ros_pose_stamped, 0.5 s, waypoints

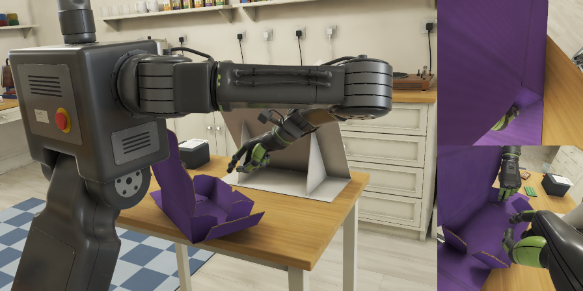R 343 -141 941, -33 16 -93, 26 96 8, 0, tips 32 70 104, 28 110 122, 5 38 72, -10 37 59, -22 37 55. L 329 145 832, 1 6 -100, -20 98 6, 0, tips 16 -41 123, 24 -52 125, 6 -53 124, -10 -43 56, -22 -42 51. Base. Camera -434 -757 1335, 71 64 -29, 65 -75 -8
right_pose: {position: {x: 0.3426, y: -0.1408, z: 0.9412}, orientation: {x: -0.120, y: -0.975, z: -0.063, w: 0.179}}
right_gripper: {position: 0.0000}
right_thumb: {thumb_x: 0.0324, thumb_y: 0.0696, thumb_z: 0.1040}
right_index: {index_x: 0.0278, index_y: 0.1096, index_z: 0.1219}
right_middle: {middle_x: 0.0050, middle_y: 0.0381, middle_z: 0.0721}
right_ring: {ring_x: -0.0098, ring_y: 0.0374, ring_z: 0.0589}
right_little: {little_x: -0.0221, little_y: 0.0373, little_z: 0.0547}
left_pose: {position: {x: 0.3289, y: 0.1450, z: 0.8318}, orientation: {x: -0.099, y: 0.995, z: 0.031, w: 0.010}}
left_gripper: {position: 0.0000}
left_thumb: {thumb_x: 0.0156, thumb_y: -0.0405, thumb_z: 0.1230}
left_index: {index_x: 0.0238, index_y: -0.0525, index_z: 0.1255}
left_middle: {middle_x: 0.0059, middle_y: -0.0530, middle_z: 0.1240}
left_ring: {ring_x: -0.0100, ring_y: -0.0431, ring_z: 0.0556}
left_little: {little_x: -0.0219, little_y: -0.0422, little_z: 0.0507}
base: {forward: 0.0000, left: 0.0000, turn_left: 0.000}

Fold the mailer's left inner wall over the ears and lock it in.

right_pose: {position: {x: 0.3429, y: -0.1407, z: 0.9412}, orientation: {x: -0.120, y: -0.975, z: -0.063, w: 0.179}}
right_gripper: {position: 0.0960}
right_thumb: {thumb_x: 0.0148, thumb_y: -0.0116, thumb_z: 0.1234}
right_index: {index_x: 0.0242, index_y: 0.1063, index_z: 0.1243}
right_middle: {middle_x: 0.0061, middle_y: 0.1054, middle_z: 0.1252}
right_ring: {ring_x: -0.0098, ring_y: 0.0394, ring_z: 0.0646}
right_little: {little_x: -0.0211, little_y: 0.0384, little_z: 0.0589}
left_pose: {position: {x: 0.3283, y: 0.1453, z: 0.8288}, orientation: {x: -0.101, y: 0.994, z: 0.031, w: 0.005}}
left_gripper: {position: 0.0005}
left_thumb: {thumb_x: 0.0189, thumb_y: -0.0668, thumb_z: 0.1103}
left_index: {index_x: 0.0210, index_y: -0.0405, index_z: 0.1205}
left_middle: {middle_x: 0.0050, middle_y: -0.0364, middle_z: 0.1136}
left_ring: {ring_x: -0.0105, ring_y: -0.0418, ring_z: 0.0567}
left_little: {little_x: -0.0212, little_y: -0.0413, little_z: 0.0515}
